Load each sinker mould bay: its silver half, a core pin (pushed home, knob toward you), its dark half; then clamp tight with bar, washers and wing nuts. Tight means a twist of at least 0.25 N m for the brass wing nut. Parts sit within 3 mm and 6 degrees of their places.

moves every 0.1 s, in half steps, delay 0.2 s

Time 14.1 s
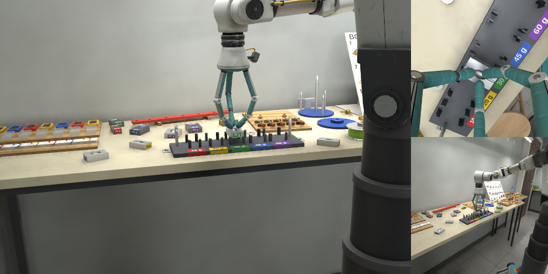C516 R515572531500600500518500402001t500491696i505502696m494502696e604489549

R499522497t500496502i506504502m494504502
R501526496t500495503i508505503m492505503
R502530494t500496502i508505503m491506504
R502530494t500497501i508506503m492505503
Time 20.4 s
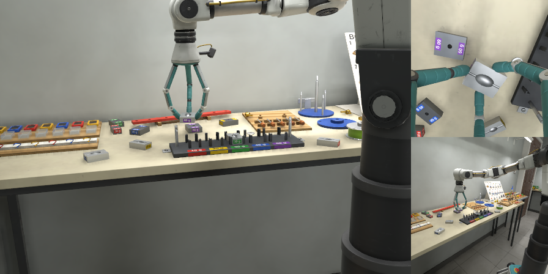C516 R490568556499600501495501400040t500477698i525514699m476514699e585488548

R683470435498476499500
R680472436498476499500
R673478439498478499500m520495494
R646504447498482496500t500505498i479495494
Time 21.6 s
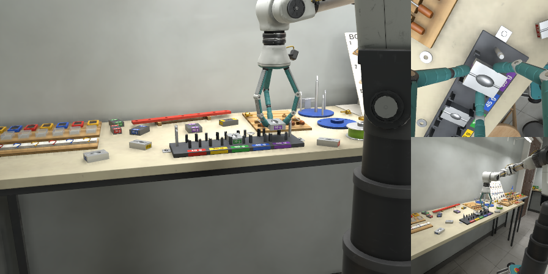C516 R542573538500600500518500402041t500478698i525515699m476515699e630479546

hold
Rt500503500i478495494
hold
R498498499
hold
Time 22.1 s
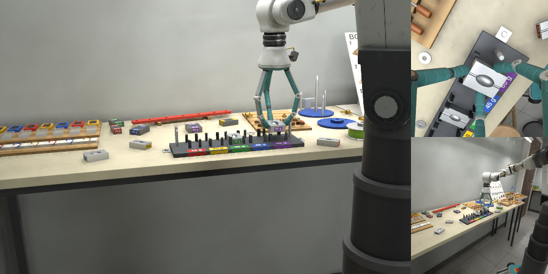C516 R542573538500600500518500402041t500477698i525515699m476515699e630479546

hold
hold
hold
R498500499497500501500
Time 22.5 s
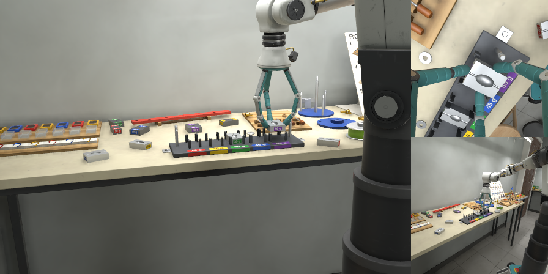C516 R542573539500600500518500402041t500477699i525515699m476515699e630480546

R499502502496500499500
R499504502
R500504500
R501504498
R502506497
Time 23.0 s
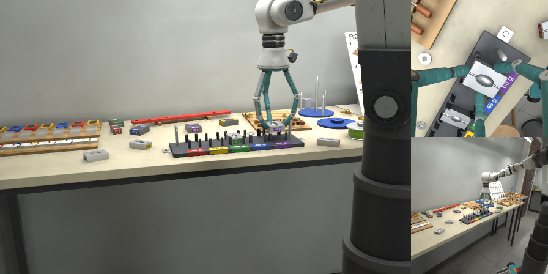C516 R541574539500600498518498402041t500477699i525515699m476515699e630480546

R501506498
R499506497
R499504497
Rm521495494
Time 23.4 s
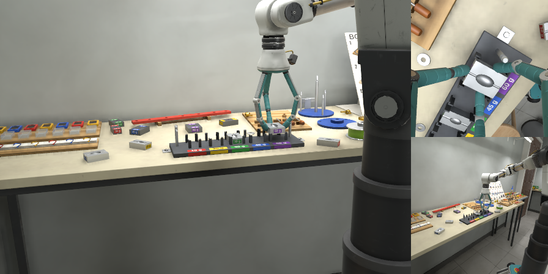C516 R541575539500600498518498402041t500477699i525515699m476515699e630480546

hold
hold
Rt500501500i489498498m510498498
R499498497t500499500i500499500m500500501
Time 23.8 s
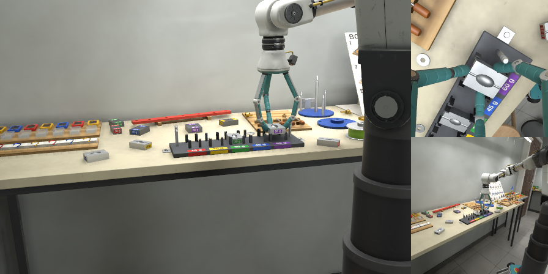C516 R542575539500600498518498402041t500478699i526515699m476515699e630480546

R499496497i501500500m499501500
R499492497t500498500i501501500m499501500
R499482497t500498500i501501500m499501500
R501472496t500497500i501502500m498501500
R503474488503500499500t500497500i502502500m497502500
R506480480504500501500m499501500
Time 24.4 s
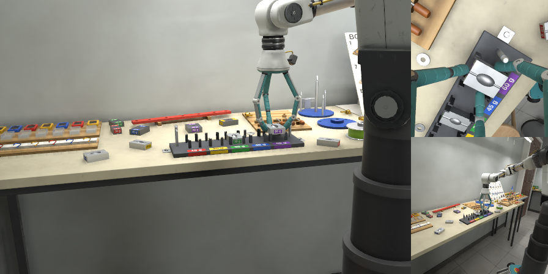C516 R541574539500600498518498402046t500475699i529516699m474516699e630480546

Rt500496500i500499500
R504494486503500502500t500496501i498499500m500499500
hold
Rt500498500i499499500
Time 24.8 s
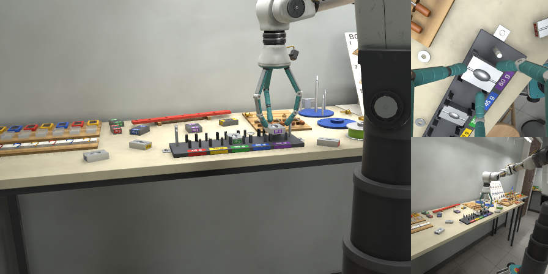C516 R542571537500600500518500402051t500470699i530517699m472517699e631479546

Rt500499500
hold
Rt500502500i498499500m502499500
R499496497t500508500i493496500m507496500
Rt500501500i498499500m502499500
